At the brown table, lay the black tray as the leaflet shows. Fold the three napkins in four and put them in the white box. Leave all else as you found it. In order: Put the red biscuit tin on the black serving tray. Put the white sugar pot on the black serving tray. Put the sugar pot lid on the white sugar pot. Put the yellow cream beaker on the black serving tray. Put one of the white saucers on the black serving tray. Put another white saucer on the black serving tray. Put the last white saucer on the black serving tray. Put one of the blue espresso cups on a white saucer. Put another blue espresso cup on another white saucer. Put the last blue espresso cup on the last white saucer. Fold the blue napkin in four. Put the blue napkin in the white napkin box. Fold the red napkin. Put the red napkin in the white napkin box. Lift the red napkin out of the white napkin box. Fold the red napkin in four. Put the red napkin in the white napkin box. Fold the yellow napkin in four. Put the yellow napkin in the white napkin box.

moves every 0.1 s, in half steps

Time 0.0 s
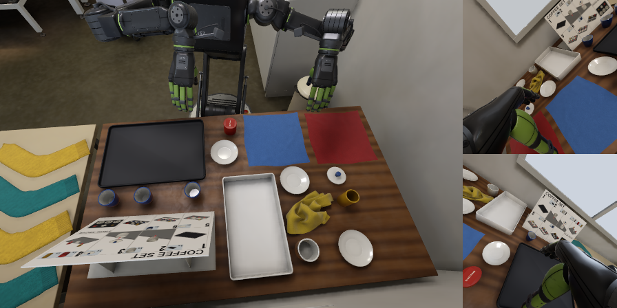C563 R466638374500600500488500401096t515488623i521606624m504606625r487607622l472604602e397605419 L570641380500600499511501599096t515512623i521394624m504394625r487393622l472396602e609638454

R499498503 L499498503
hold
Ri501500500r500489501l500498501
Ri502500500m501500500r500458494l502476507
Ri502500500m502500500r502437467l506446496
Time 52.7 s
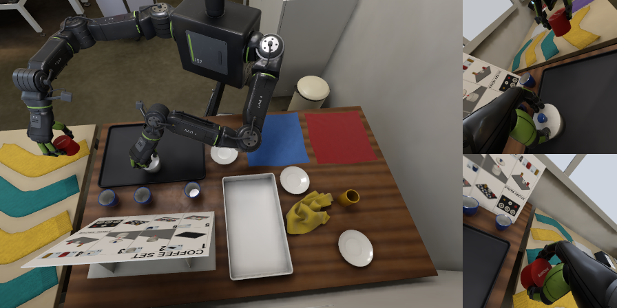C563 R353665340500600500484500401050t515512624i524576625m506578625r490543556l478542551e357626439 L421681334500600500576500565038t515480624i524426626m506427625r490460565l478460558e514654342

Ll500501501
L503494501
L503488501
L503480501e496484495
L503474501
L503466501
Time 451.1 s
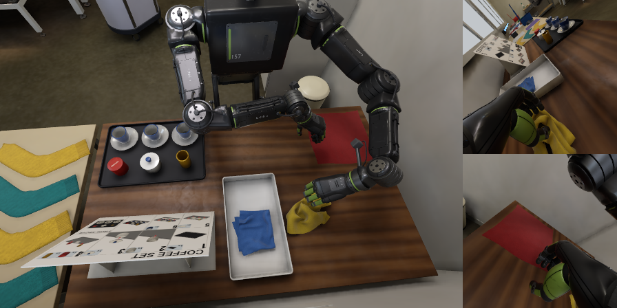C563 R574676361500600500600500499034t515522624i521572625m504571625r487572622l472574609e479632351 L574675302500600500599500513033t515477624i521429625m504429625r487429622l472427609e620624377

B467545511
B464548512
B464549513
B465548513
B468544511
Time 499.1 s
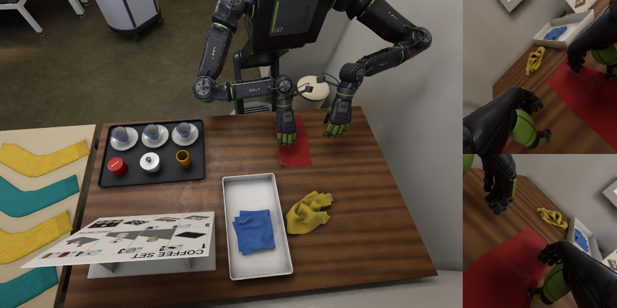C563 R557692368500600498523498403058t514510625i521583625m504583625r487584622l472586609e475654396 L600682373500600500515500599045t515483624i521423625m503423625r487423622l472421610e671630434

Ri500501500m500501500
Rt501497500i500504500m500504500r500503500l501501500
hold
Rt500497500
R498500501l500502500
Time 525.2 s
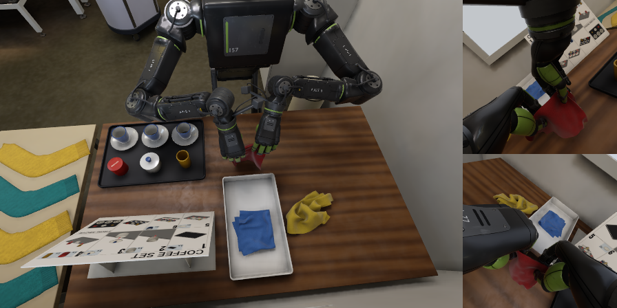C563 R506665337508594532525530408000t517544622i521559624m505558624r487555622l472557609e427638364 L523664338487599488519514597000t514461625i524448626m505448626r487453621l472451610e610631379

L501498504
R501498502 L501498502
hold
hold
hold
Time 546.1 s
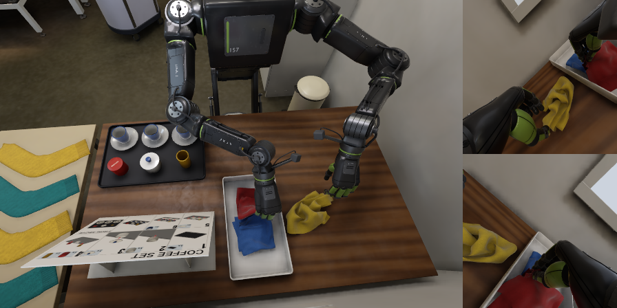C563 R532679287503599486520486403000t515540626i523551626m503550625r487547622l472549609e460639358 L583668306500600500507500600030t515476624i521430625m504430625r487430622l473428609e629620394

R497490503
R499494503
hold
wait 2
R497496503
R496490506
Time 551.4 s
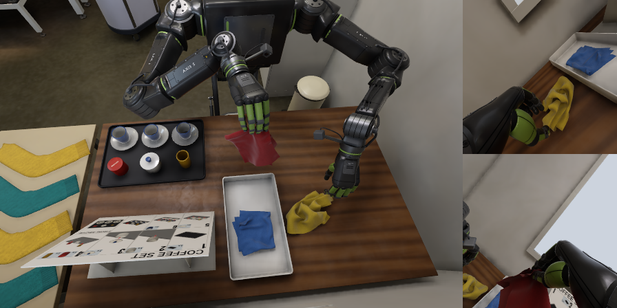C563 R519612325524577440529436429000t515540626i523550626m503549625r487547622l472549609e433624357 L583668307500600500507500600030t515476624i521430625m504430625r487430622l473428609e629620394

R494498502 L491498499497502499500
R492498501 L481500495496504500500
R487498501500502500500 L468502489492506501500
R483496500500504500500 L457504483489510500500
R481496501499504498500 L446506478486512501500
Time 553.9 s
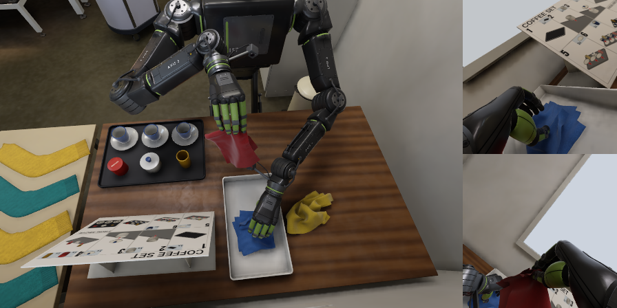C563 R505611324518577438521436426000t515540626i523550626m503549625r487547622l472549609e423623361 L521688275481589459537545581030t515476624i521430625m504430625r487430622l473428609e586644374

L498516501
L501514502
L500510500
L500506500
L499504503
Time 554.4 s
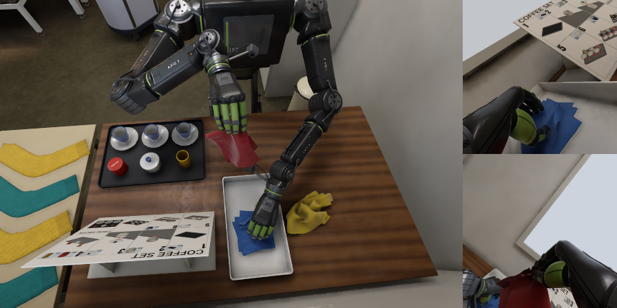C563 R505611324518577438521436426000t515540626i523550626m503549625r487547622l472549609e423623361 L521692274482589459536545581030t515476624i521430625m504430625r487430622l473428609e584646374

hold
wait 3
L503498503t500501500
R503498503 L503500503
hold
Lt500502501
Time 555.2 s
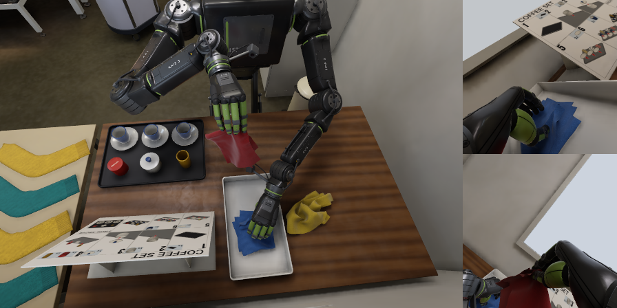C563 R505611324518577438521436426000t515540626i523550626m503549625r487547622l472549609e424623361 L521692275481589459536545581029t515475624i521430625m504430625r487430622l473428609e584646375

R501498502
hold
hold
Lt500503500
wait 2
Lt500503500
hold
Lt500504501
L501500502
L501502502
hold
L502504499
L502504495
L503504492t500505500
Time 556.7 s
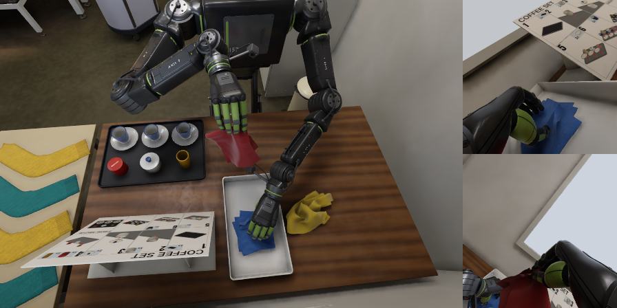C563 R505611324518577438521436426000t515540626i523550626m503549625r487547622l472549609e424623361 L521692274481589459537545581031t515476625i521430625m504430625r487430622l473428609e583645374

L502506488
L502506488
L502506488t499503501
L503506490
L504506494t499502501
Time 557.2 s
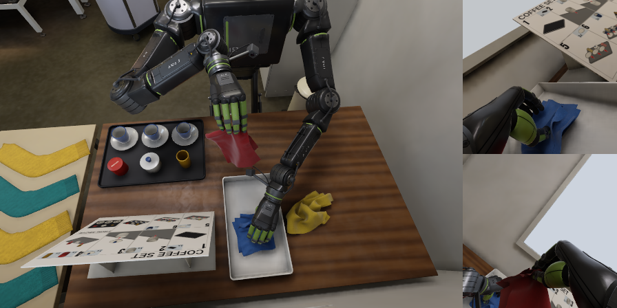C563 R505611324518577438521436426000t515540626i523550626m503549625r487547622l472549609e424623361 L521692271481589459537545581032t516477624i521430625m504430625r487430622l473428609e580643372

hold
L504506499t498502501
hold
hold
Lt498503500
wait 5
Lt498504500
hold
L503504503
L504504505t497504501
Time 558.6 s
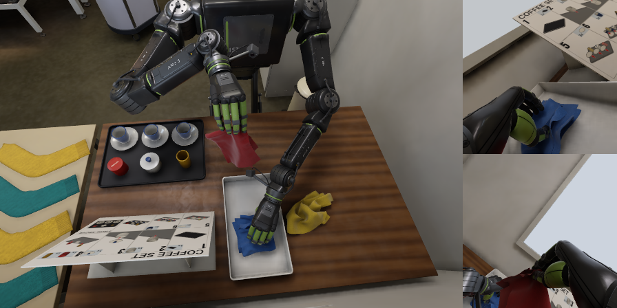C563 R505611324518577438521436426000t515540626i523550626m503549625r487547622l472549609e424623361 L521692271481589459537545581030t515476624i521430625m504430625r487430622l473428609e580643372

L504504505
L503500507e504500500
L504496509e509498501
L504490509t499506501
L504480509t500505500
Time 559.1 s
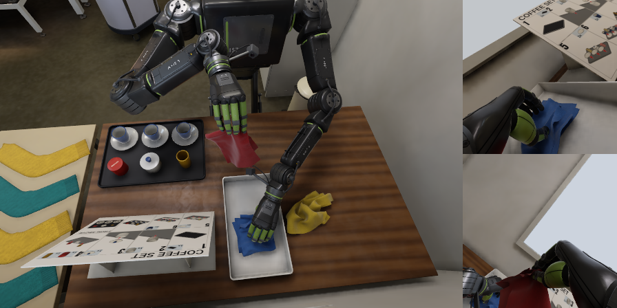C563 R505612324518577438521436426000t515540626i523550626m503549625r487547622l472549609e424623361 L521691272482589459536545581032t513478625i521430625m504430625r487430622l473428609e582643373

L503470507t501503500
L504464505t502498500
L510464509t502496500
L519464516502500499500
L532468522504498499500
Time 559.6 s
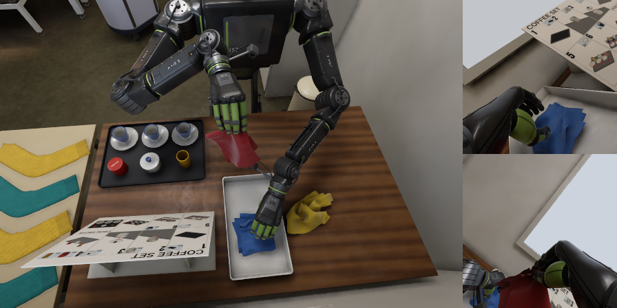C563 R505612324518577438521436426000t515540626i523550626m503549625r487547622l472549609e424623361 L524683274482589459536545582032t515477625i521430625m504430625r487430622l473428609e589641373

L544470530504498499500
L553472535506498498500
L558474537506498498500
L557474540506498500500e562474521
L554474539508498499500
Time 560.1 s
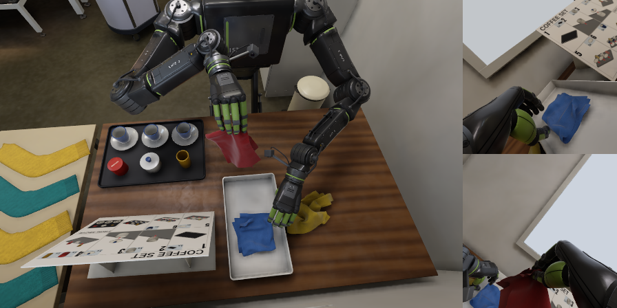C563 R505612324518577438521436426000t515540626i523550626m503549625r487547622l472549609e423623361 L538676284484591463535541584031t515476625i521430625m504430625r487430622l473428609e605636379

L548474539509496501500i500499500m500499500l500499500
L540472542509496505500
L536470542509496507500t500501500r500499500
L532470543510494509500
L527470545511494511500
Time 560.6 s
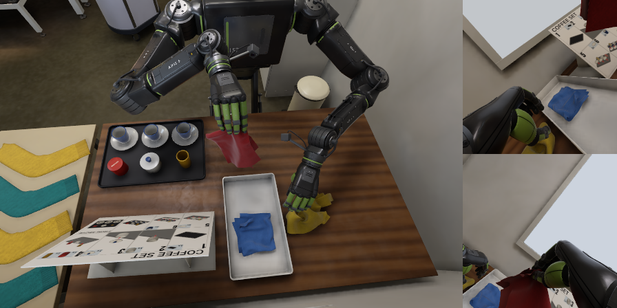C563 R506611324518577438521436426000t515540626i523550626m503549625r487547622l472549609e424623361 L549669295481593469529535589032t515477625i521429625m504429625r487429622l473427609e619631387

L526470544510494513500
L526468544510492513500i500499500m500499500r500499500l500499500
L527472545509492512500
L526470544509494512500t500501500i500499500m500499500
L526470544510494513500
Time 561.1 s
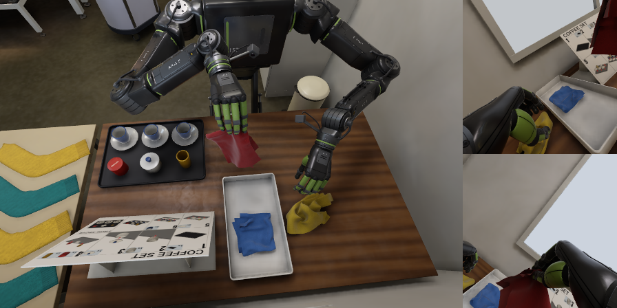C563 R506611324518577438521436426000t515540626i523550626m503549625r487547622l472549609e424623361 L556661307472593476519530593034t515477625i521429625m504429625r487428622l473426609e629628396

L525470542507492512500m500499500l500499500
L524476538506492510500
L517480532506496510500e523482530
L511486522505498507500
L505490513503498503500
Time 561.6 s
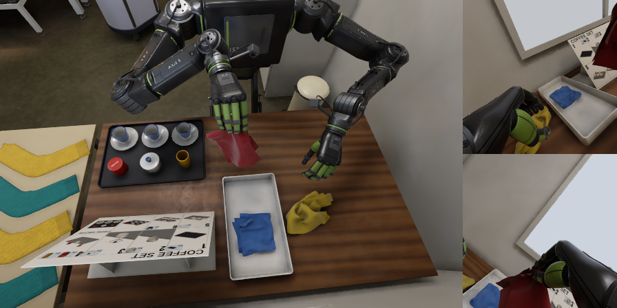C563 R506611324518577438521436426000t515540626i523550626m503549625r487547622l472549609e423623361 L562655317464591479511526596035t515478625i521428625m504428625r487428622l473425609e635624405

hold
hold
hold
hold
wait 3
B498501500
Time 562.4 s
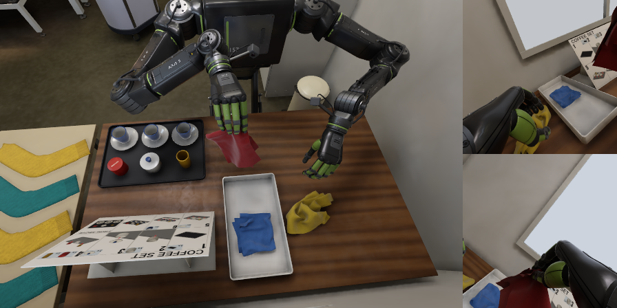C563 R506612324518577438521436426000t515540626i523550626m503549625r487547622l472549609e423623361 L562655317463591480510525596035t515478625i521428625m504428625r487428622l473425609e635624405

L498498501 B490506500
B479513500
L502494510498500501500 B467520500
B458525500
B452528500
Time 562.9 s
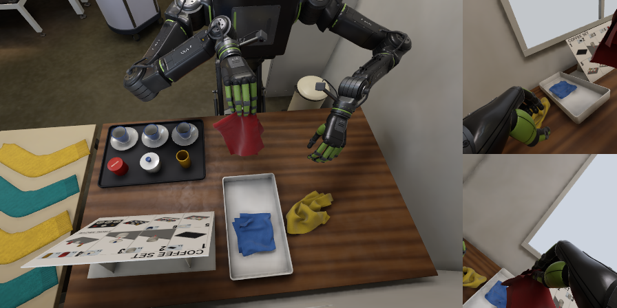C563 R513611342518577438521436426000t515540626i523550626m503549625r487547622l472549609e430623375 L570654334463591480511526596035t515478625i521428625m504428625r487428622l473425609e642623420

B449529500
R499502496500502500500 B451529500
R496502495 B457526499
B465521499
B475515500
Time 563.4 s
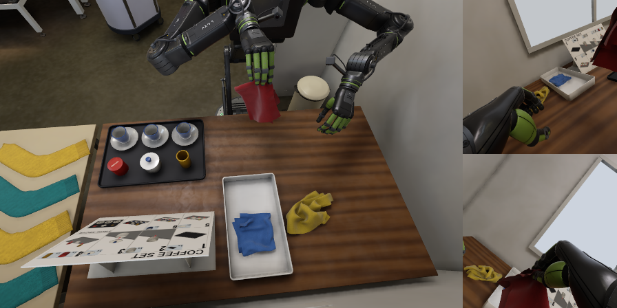C563 R525611367517576438521435426000t515540626i523550626m503549625r487547622l472549609e442623401 L581654360463591479510526596035t515478625i521428625m504428625r487428622l473425609e654624445

B487508501
hold
hold
hold
hold
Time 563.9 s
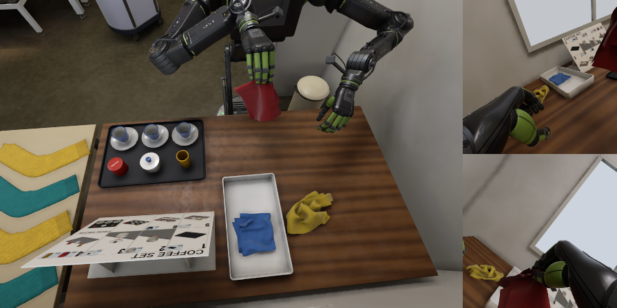C563 R525612367517577438520436426000t515540626i523550626m503549625r487547622l472549609e444623405 L582655360463591480511526596035t515478625i521428625m504428625r487428622l473425609e655624449

hold
hold
hold
hold
hold
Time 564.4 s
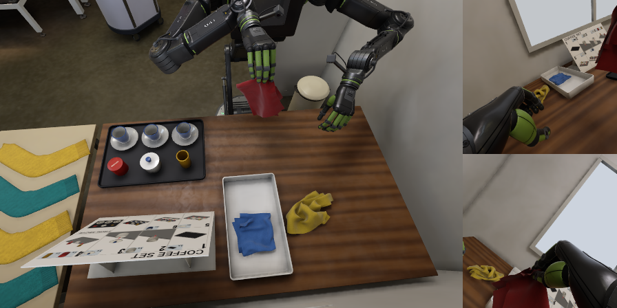C563 R526611368517577438521436426000t515540626i523550626m503549625r487547622l472549609e444623405 L582655361463591480510526596035t515478625i521428625m504428625r487428622l473425609e656624449

hold
hold
hold
hold
hold
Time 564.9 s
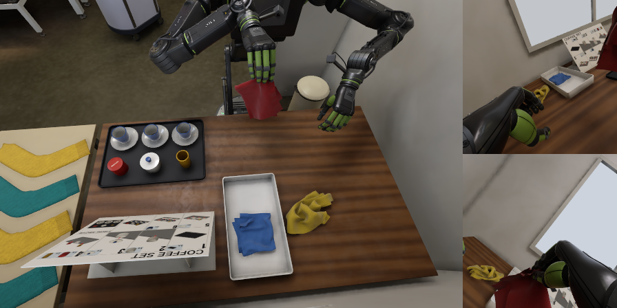C563 R526612368517577438521436426000t515540626i523550626m503549625r487547622l472549609e444623405 L582655361463591480510526596035t515478625i521428625m504428625r487428622l473425609e656624449

hold
hold
hold
hold
hold
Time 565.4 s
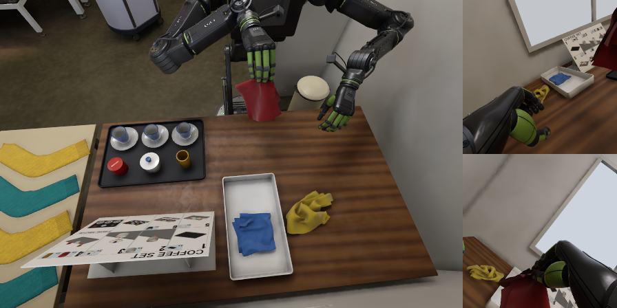C563 R526612368517577438521436426000t515540626i523550626m503549625r487547622l472549609e444623405 L582655361463591480510526596035t515478625i521428625m504428625r487428622l473425609e656624449

hold
hold
hold
hold
hold
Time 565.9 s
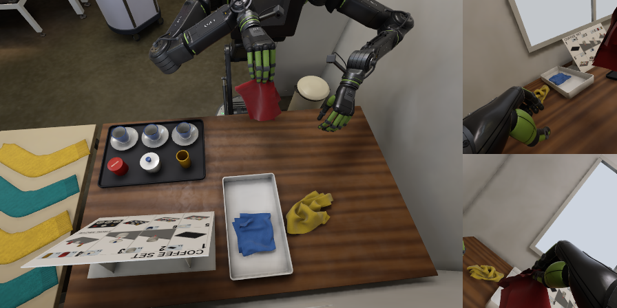C563 R526612368517577438521436426000t515540626i523550626m503549625r487547622l472549609e444623405 L582655361463591480510526596035t515478625i521428625m504428625r487428622l473425609e656624449

hold
hold
hold
hold
hold
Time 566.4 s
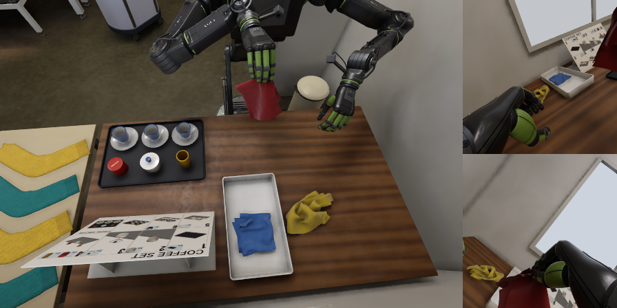C563 R526612368517577438521436426000t515540626i523550626m503549625r487547622l472549609e444623405 L582655361463591480510526596035t515478625i521428625m504428625r487428622l473425609e656624449

hold
hold
hold
hold
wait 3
L494494502501500502500
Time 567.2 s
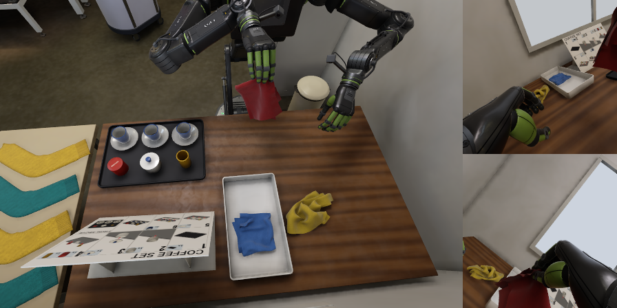C563 R526612368517577438521436426000t515540626i523550626m503549625r487547622l472549609e444623405 L582655361463591480510526596035t515478625i521428625m504428625r487428622l473425609e656624449

L491488504500498504500
L485480506500498506500
L479476506501498508500m500501500
L471466507501496513500
L467460509500494515500l500501500
